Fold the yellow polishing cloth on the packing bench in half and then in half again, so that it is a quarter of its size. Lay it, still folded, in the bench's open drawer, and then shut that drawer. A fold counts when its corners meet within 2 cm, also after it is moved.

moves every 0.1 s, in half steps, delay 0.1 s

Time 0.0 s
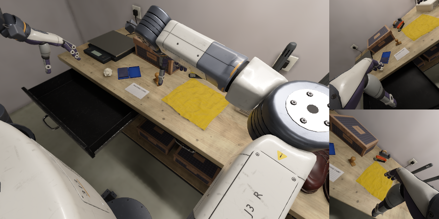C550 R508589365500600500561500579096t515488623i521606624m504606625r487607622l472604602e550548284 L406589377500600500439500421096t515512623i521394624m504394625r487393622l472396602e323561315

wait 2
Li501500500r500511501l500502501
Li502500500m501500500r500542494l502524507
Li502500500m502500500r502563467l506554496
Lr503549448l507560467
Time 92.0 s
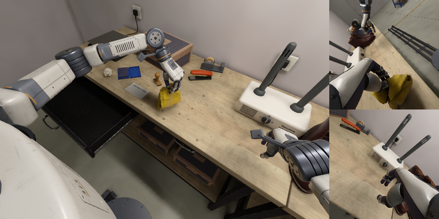C550 R591621307504600508555491583033t515522625i524571625m506571625r490540566l479539560e574562200 L511618376499600500421499562000t514464625i524449625m506449627r490457556l478458551e417587377

hold
hold
hold
hold
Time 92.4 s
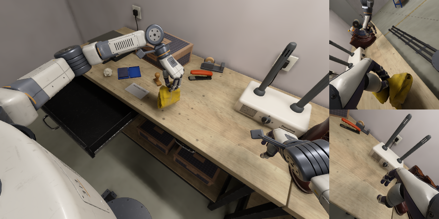C550 R591621307504600508555491583033t515522625i524571625m506571625r490540566l479539560e574562200 L511616376499600500421500562000t514463625i524449625m507449626r490457556l478458551e417586377

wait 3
L502504498
L507516495498500498500
L512530492497500495500
L519536487495500493500
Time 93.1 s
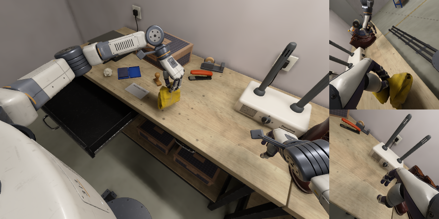C550 R591621307504600508555491583033t515522625i524571625m506571625r490540566l479539560e574562200 L511618375500600499421500562000t514463625i524449625m507449626r490457556l478458551e417587376

L525534484496502491500
L526532482496502491500e509516496
L523528484495500493500e509514496
L514516490
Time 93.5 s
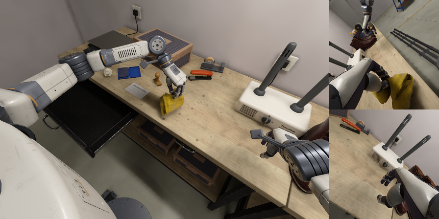C550 R591621307504600508555491583033t515522625i524571625m506571625r490540566l479539560e574562200 L516625372505600496422507562000t514463625i524449625m507449626r490457556l478458551e419592375

hold
hold
hold
hold
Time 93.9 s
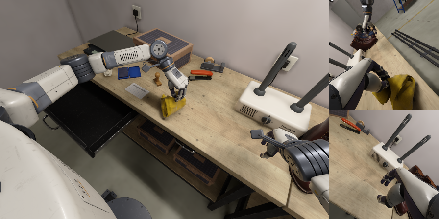C550 R591621307504600508555491583033t515522625i524571625m506571625r490540566l479539560e574562200 L518627371507600495422509562000t514463625i524449625m507449626r490457556l478458551e419593375

hold
L501514496500498500500
L501528494500496500500
L492534501500494498500
L480530511500494498500
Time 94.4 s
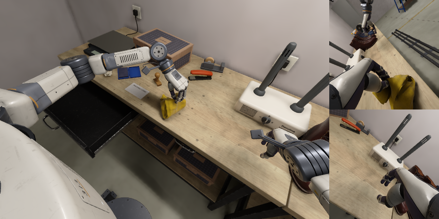C550 R591621307504600508555491583033t515522625i524571625m506571625r490540566l479539560e574562200 L518630370507600495421509561000t514463625i524449625m507449626r490457556l478458551e419594375

L471528517498494498500
L470524519498494498500
L472522519498494500500
L477518516500494500500
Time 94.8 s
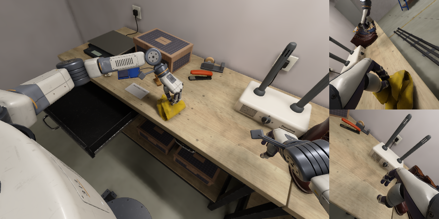C550 R591621307504600508555491583033t515522625i524571625m506571625r490540566l479539560e574562200 L513636373509599494419510557000t514463625i524449625m507449626r490457556l478458551e412598375

L486510508
L495504503
hold
hold
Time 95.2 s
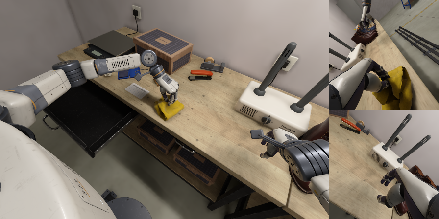C550 R591621307504600508555491583033t515522625i524571625m506571625r490540566l479539560e574562200 L510638375509599495417510555000t514463625i524449625m507449626r490457556l478458551e409599375

hold
hold
L497500504504502509500
L495502507511502516500
L493504507516504523500
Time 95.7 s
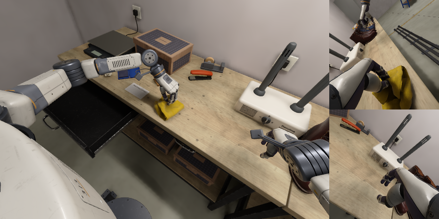C550 R591621307504600508555491583033t515522625i524571625m506571625r490540566l479539560e574562200 L510638376505600497417506556000t514463625i524449625m507449626r490457556l478458551e410599375

L491506506518504526500
L492508509518504526500
L492510509518504526500e532474502
L494516509515504521500e528478501
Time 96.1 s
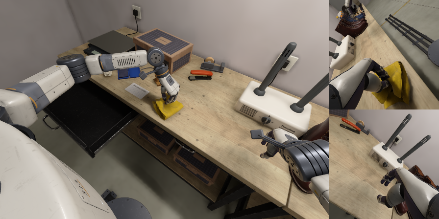C550 R591621307504600508555491583033t515522625i524571625m506571625r490540566l479539560e574562200 L507640378487599509420484557000t514463625i524449625m507449626r490457556l478458551e415594375

L492522511511502516500
L494528509
L495526507
L497518506
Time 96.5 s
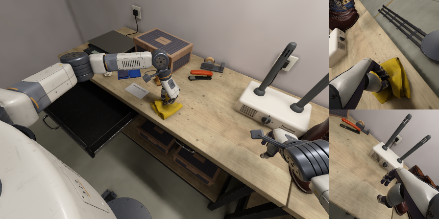C550 R591621307504600508555491583033t515522625i524571625m506571625r490540566l479539560e574562200 L505644380478596516422473557000t514463625i524449625m507449626r490457556l478458551e419591375

hold
hold
hold
hold
hold
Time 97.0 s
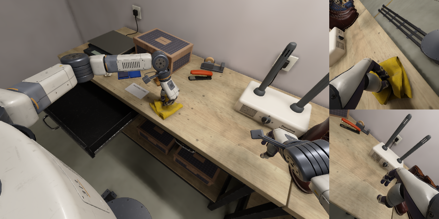C550 R591621307504600508555491583033t515522625i524571625m506571625r490540566l479539560e574562200 L505646381478596516422473557000t514463625i524449625m507449626r490457556l478458551e419592375

L498506502494502491500
L495510503485504481500
L493512505483504479500
L495510505485504479500
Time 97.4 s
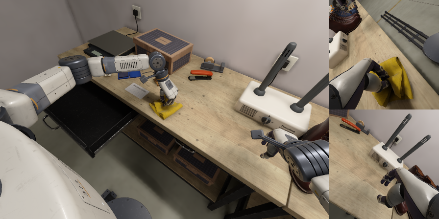C550 R591621307504600508555491583033t515522625i524571625m506571625r490540566l479539560e574562200 L505647381487599510422483560000t514463625i524449625m507449626r490457556l478458551e416595375

hold
L500504500497500495500
hold
hold
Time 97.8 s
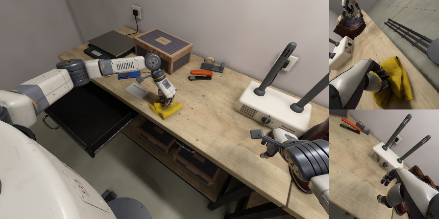C550 R591621307504600508555491583033t515522625i524571625m506571625r490540566l479539560e574562200 L505649381494600505421492561000t514463625i524449625m507449626r490457556l478458551e413598375

hold
L500498502497502495500t501490496i499501499m499504497r500500501
L500498502493502493500t501503499i501489501m499491500r500501504l501501503
L500500502493500493500t500518500i502476501m499481500r500502508l501502507
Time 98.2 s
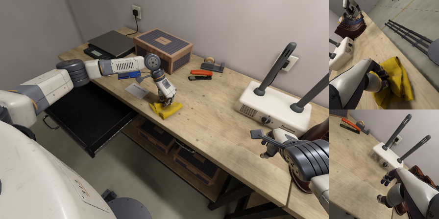C550 R591621307504600508555491583033t515522625i524571625m506571625r490540566l479539560e574562200 L505648381496600503422495562000t515463625i524448625m507448626r490458556l478458551e413598375

Lt500524500i501474500m499478499r500501506l500502505
L500498500i499482499m500482499
L500494500m500488499r500500502l500500502
L502480500m500494500r500500502
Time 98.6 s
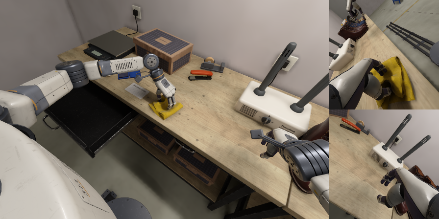C550 R591621307504600508555491583033t515522625i524571625m506571625r490540566l479539560e574562200 L505648381499600501421498562048t515485624i524421625m506424625r490459563l478461557e412600374

L502466500r500500502
L504458501l500500501
L504460503r500501501
L502476500
